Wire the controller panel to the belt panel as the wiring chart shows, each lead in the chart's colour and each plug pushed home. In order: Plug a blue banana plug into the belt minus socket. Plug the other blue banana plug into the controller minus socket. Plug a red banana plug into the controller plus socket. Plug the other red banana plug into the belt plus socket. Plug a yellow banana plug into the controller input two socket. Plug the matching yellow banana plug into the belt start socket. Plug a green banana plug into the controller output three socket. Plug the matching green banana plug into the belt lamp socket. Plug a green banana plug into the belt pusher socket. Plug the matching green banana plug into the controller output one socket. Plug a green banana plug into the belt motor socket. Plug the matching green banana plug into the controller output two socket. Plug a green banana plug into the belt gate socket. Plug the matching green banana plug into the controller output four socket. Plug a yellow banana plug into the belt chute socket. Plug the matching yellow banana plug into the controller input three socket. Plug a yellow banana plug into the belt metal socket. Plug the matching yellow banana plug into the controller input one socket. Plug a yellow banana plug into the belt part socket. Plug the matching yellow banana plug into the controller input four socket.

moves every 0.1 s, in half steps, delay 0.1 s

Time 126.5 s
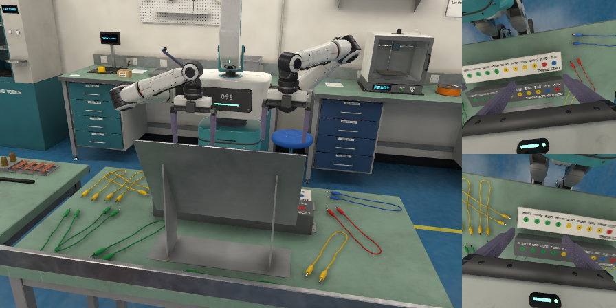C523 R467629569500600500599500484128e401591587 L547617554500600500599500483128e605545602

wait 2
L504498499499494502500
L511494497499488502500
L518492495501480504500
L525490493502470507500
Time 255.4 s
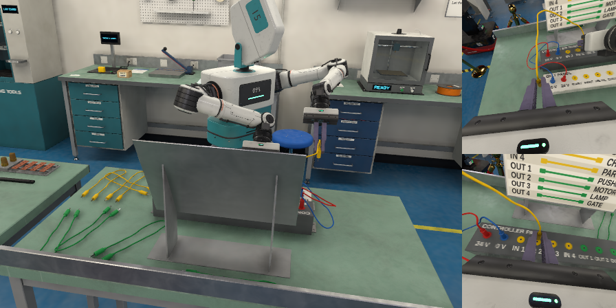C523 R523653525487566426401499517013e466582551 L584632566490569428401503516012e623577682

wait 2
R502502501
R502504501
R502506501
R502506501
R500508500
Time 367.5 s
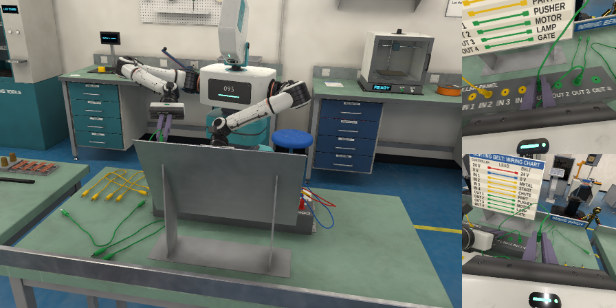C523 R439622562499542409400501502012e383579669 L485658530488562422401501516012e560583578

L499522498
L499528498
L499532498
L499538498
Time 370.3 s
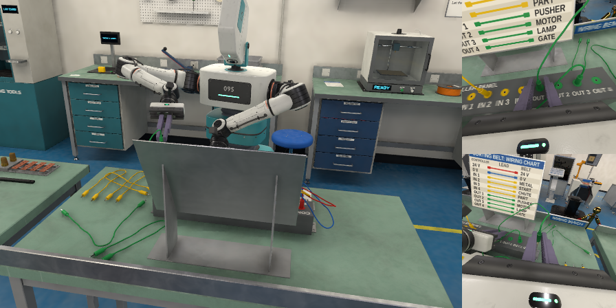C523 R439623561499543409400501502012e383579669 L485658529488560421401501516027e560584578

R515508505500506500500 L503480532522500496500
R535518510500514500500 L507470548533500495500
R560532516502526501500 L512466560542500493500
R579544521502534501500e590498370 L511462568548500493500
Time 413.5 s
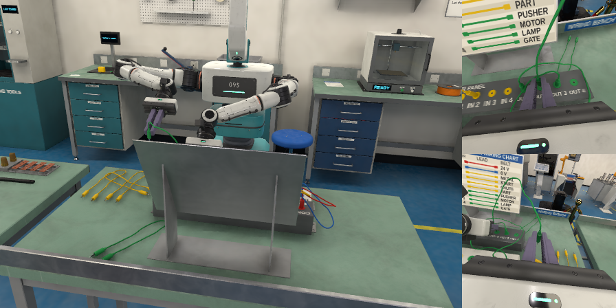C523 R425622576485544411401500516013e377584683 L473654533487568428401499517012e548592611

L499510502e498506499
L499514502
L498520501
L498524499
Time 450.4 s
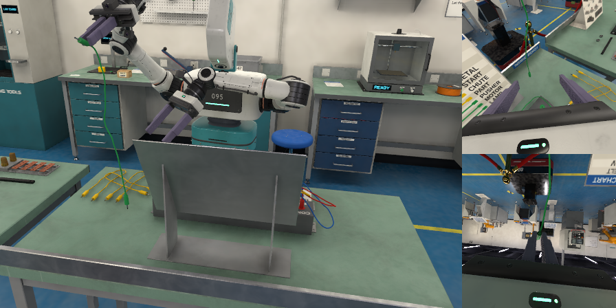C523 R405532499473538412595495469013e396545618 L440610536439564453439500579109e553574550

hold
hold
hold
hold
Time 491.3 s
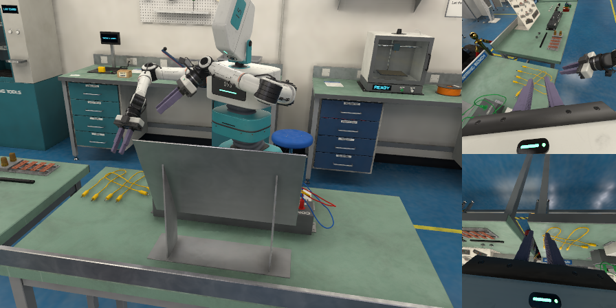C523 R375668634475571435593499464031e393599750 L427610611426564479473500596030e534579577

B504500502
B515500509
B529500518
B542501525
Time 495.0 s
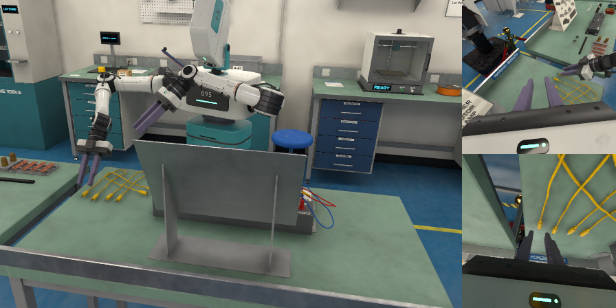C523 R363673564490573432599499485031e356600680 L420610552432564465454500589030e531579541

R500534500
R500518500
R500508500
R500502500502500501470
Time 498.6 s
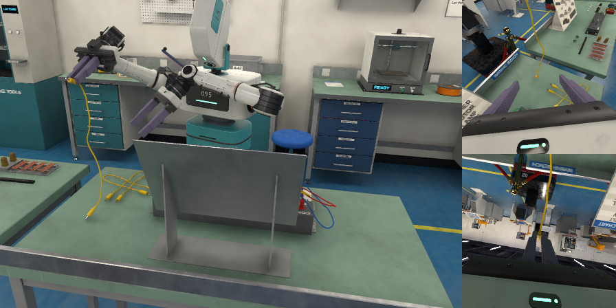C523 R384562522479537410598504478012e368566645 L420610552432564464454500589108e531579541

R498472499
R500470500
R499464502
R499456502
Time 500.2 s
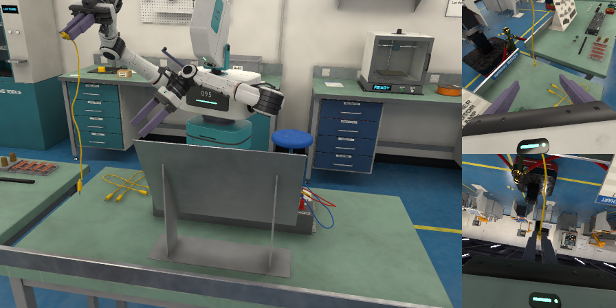C523 R383531523479537410598504478012e379553639 L420610552432564464454500589108e531579541

hold
hold
hold
hold
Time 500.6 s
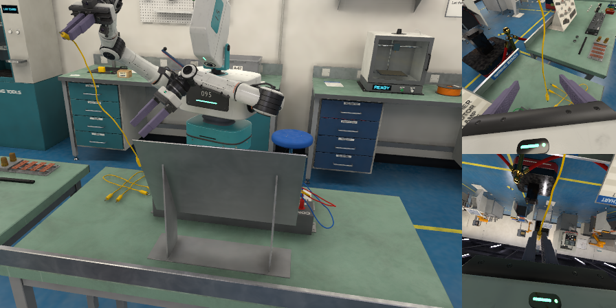C523 R383531523479537410598504478012e379553639 L420610552432564464454500589108e531579541

hold
hold
hold
hold
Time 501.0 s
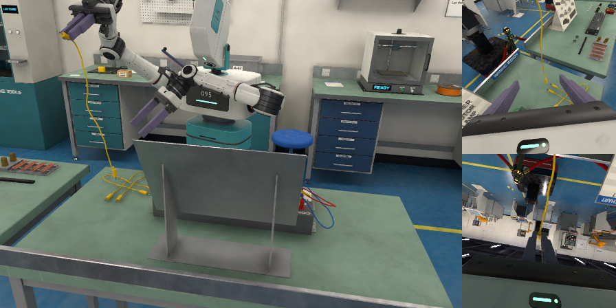C523 R383531523479537410598504478012e379553639 L420610552432564464454500589108e531579541

hold
hold
hold
hold
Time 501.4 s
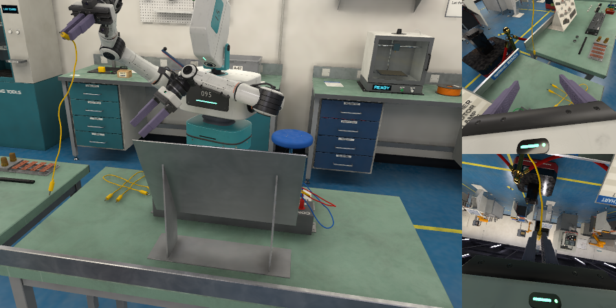C523 R383531523479537410598504478012e379553639 L420610552432564464454500589108e531579541

hold
hold
hold
hold
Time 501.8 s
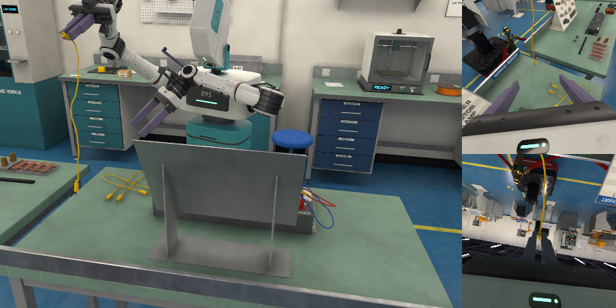C523 R383531523479537410598504478012e379553639 L420610552432564464454500589108e531579541

hold
hold
hold
hold
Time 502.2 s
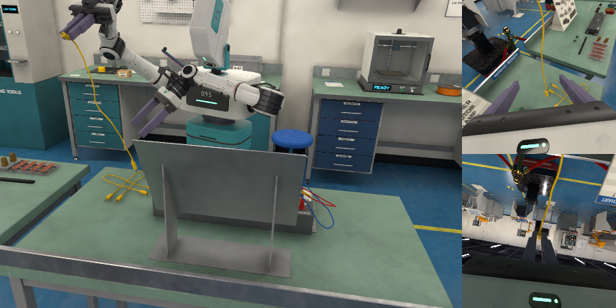C523 R383531523479537410598504478012e379553639 L420610552432564464454500589108e531579541

hold
hold
hold
hold
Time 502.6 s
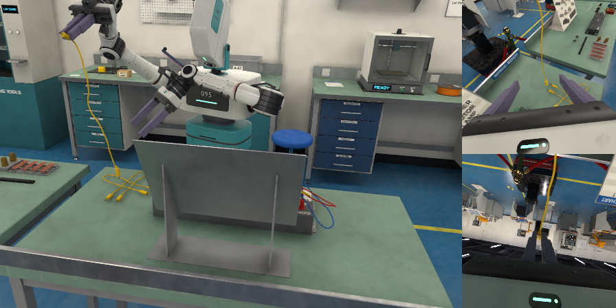C523 R383531523479537410598504478012e379553639 L420610552432564464454500589108e531579541

hold
hold
hold
hold
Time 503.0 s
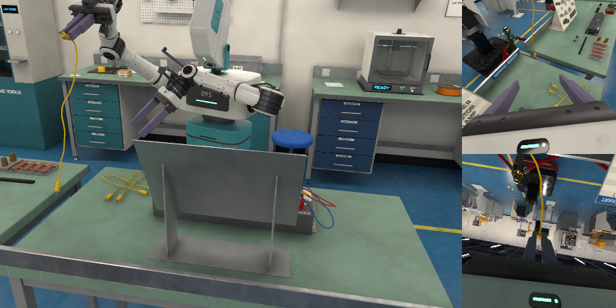C523 R383531523479537410598504478012e379553639 L420610552432564464454500589108e531579541

hold
hold
hold
hold
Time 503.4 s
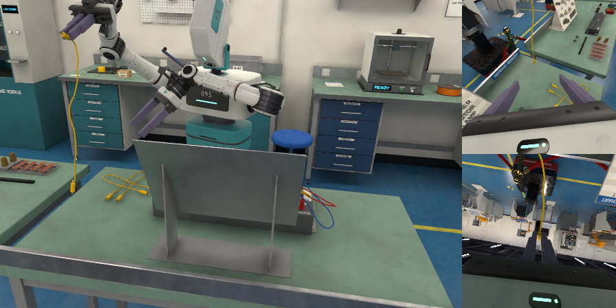C523 R383531523479537410598504478012e379553639 L420610552432564464454500589108e531579541

hold
hold
hold
hold
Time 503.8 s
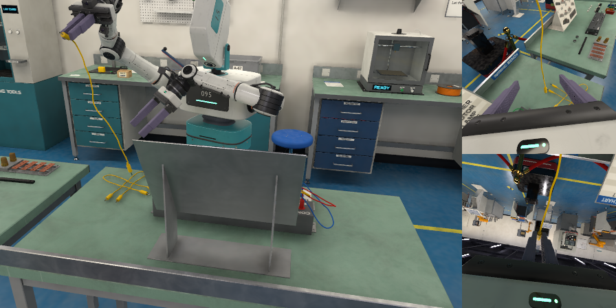C523 R383531523479537410598504478012e379553639 L420610552432564464454500589108e531579541

hold
hold
hold
hold
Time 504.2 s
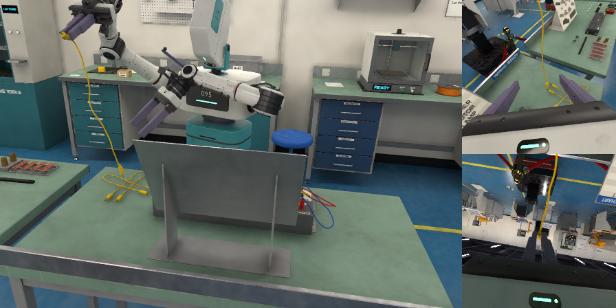C523 R383531523479537410598504478012e379553639 L420610552432564464454500589108e531579541

hold
hold
hold
hold
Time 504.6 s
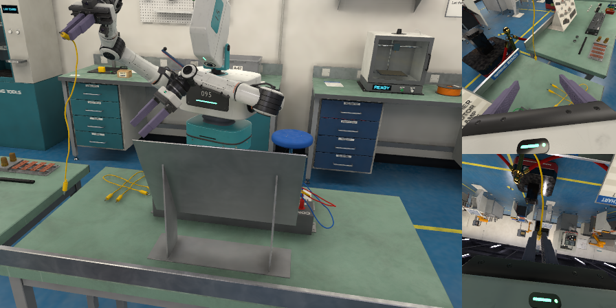C523 R383531523479537410598504478012e379553639 L420610552432564464454500589108e531579541

hold
hold
hold
hold
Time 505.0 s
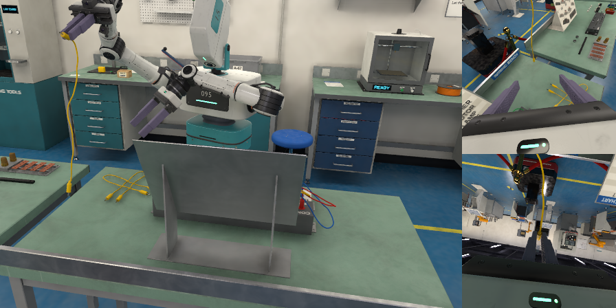C523 R383531523479537410598504478012e379553639 L420610552432564464454500589108e531579541

hold
hold
hold
hold
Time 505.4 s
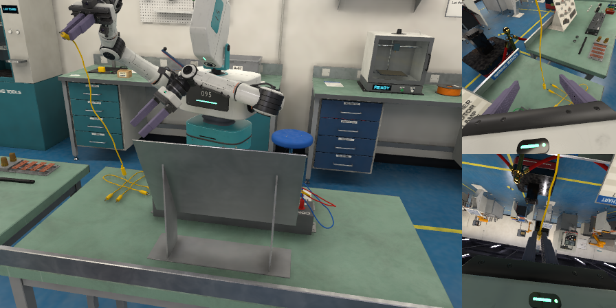C523 R383531523479537410598504478012e379553639 L420610552432564464454500589108e531579541

hold
hold
hold
hold
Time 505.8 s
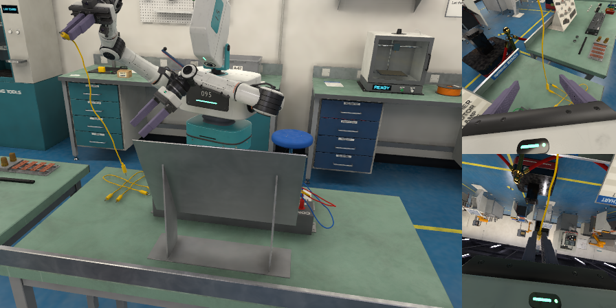C523 R383531523479537410598504478012e379553639 L420610552432564464454500589108e531579541

hold
hold
hold
hold
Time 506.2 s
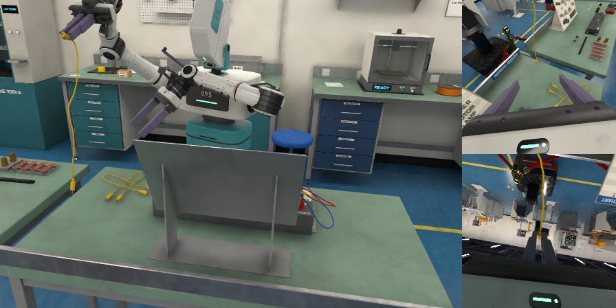C523 R383531523479537410598504478012e379553639 L420610552432564464454500589108e531579541

hold
hold
hold
hold
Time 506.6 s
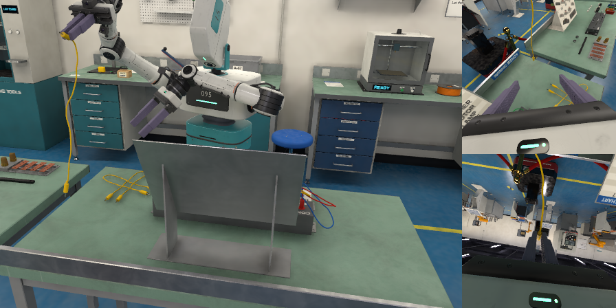C523 R383531523479537410598504478012e379553639 L420610552432564464454500589108e531579541

hold
hold
hold
hold
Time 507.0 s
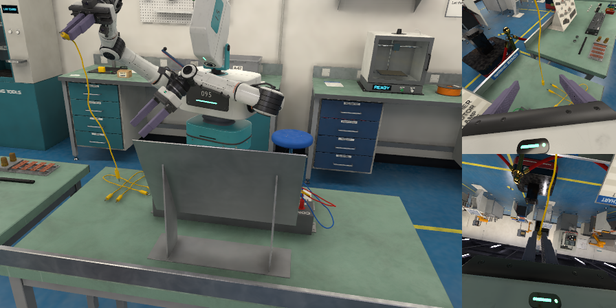C523 R383531523479537410598504478012e379553639 L420610552432564464454500589108e531579541

hold
hold
hold
hold
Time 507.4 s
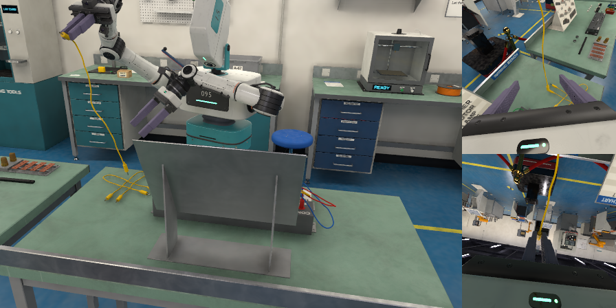C523 R383531523479537410598504478012e379553639 L420610552432564464454500589108e531579541

hold
hold
hold
hold
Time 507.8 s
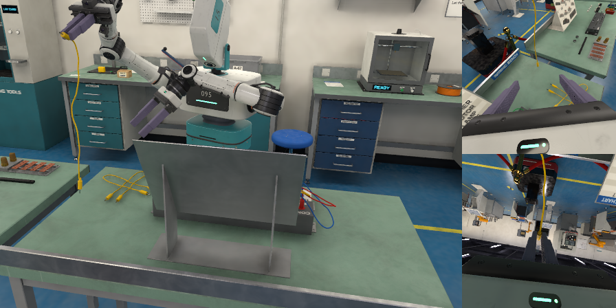C523 R383531523479537410598504478012e379553639 L420610552432564464454500589108e531579541

hold
hold
hold
hold
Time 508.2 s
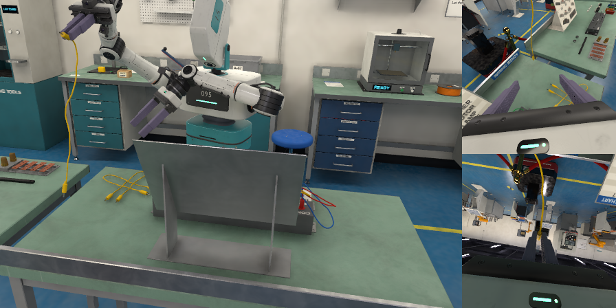C523 R383531523479537410598504478012e379553639 L420610552432564464454500589108e531579541

hold
hold
hold
hold
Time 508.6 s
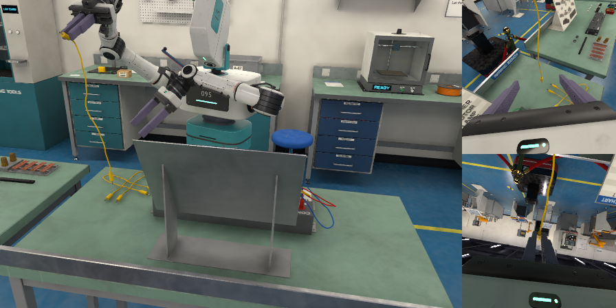C523 R383531523479537410598504478012e379553639 L420610552432564464454500589108e531579541

hold
hold
hold
hold
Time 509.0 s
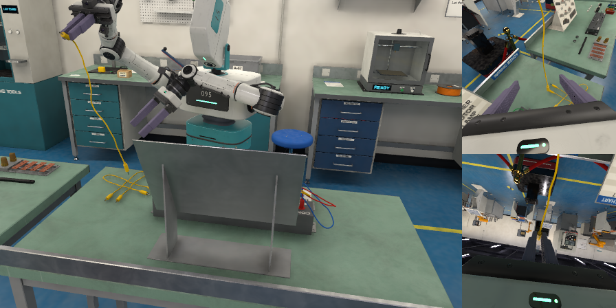C523 R383531523479537410598504478012e379553639 L420610552432564464454500589108e531579541

hold
hold
hold
hold
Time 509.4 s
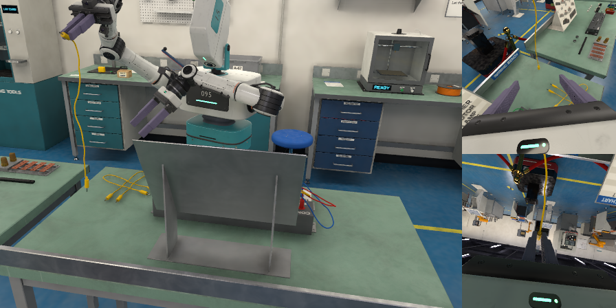C523 R383531523479537410598504478012e379553639 L420610552432564464454500589108e531579541

hold
hold
hold
hold
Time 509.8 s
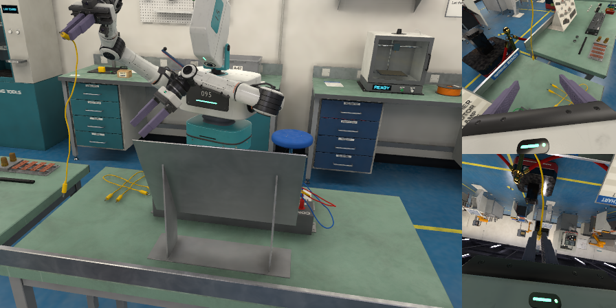C523 R383531523479537410598504478012e379553639 L420610552432564464454500589108e531579541

hold
hold
hold
hold
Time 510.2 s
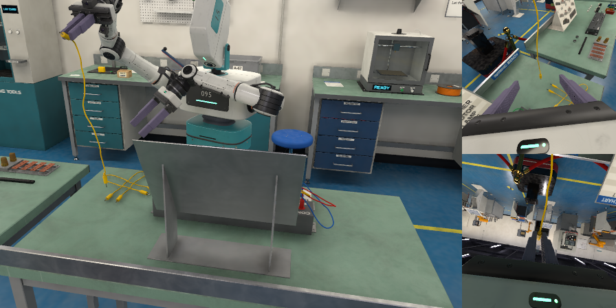C523 R383531523479537410598504478012e379553639 L420610552432564464454500589108e531579541

hold
hold
hold
hold
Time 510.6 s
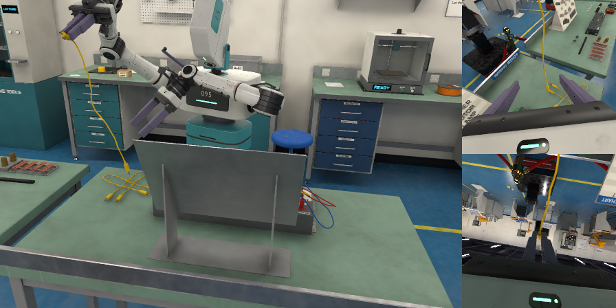C523 R383531523479537410598504478012e379553639 L420610552432564464454500589108e531579541

hold
hold
hold
hold
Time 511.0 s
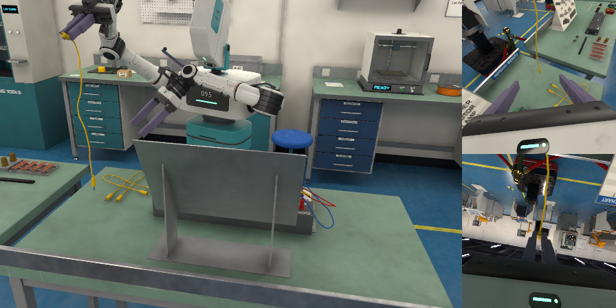C523 R383531523479537410598504478012e379553639 L420610552432564464454500589108e531579541

hold
hold
hold
hold
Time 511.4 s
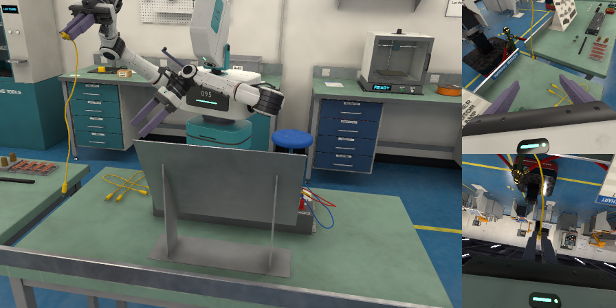C523 R383531523479537410598504478012e379553639 L420610552432564464454500589108e531579541

hold
hold
hold
hold
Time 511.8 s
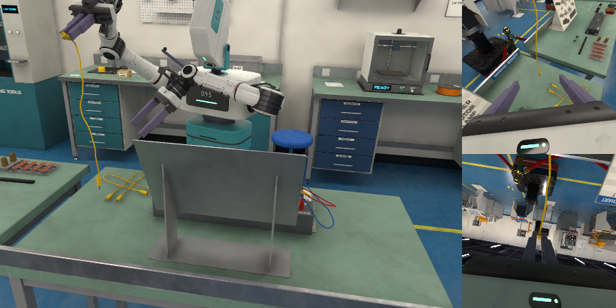C523 R383531523479537410598504478012e379553639 L420610552432564464454500589108e531579541

hold
hold
hold
hold
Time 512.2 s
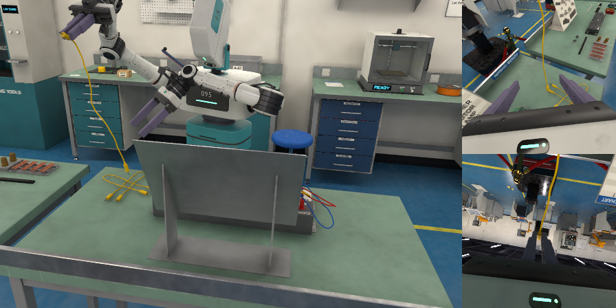C523 R383531523479537410598504478012e379553639 L420610552432564464454500589108e531579541

hold
hold
hold
hold
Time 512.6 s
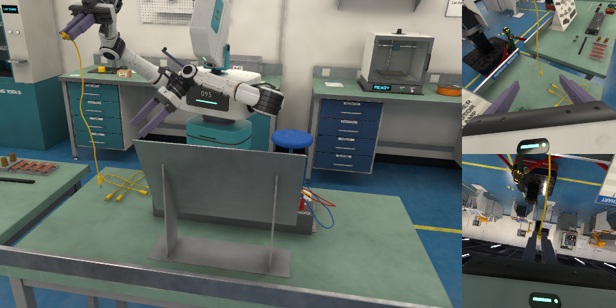C523 R383531523479537410598504478012e379553639 L420610552432564464454500589108e531579541

hold
hold
hold
hold
